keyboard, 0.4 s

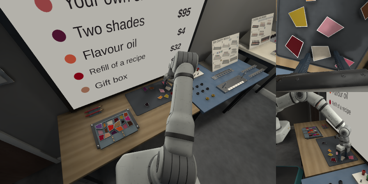R 270 751 734, 0 100 0, -76 0 65, 61. Base. Camera 774, 0 74 67, 100 0 0

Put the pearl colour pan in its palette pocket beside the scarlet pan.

> s1 x43
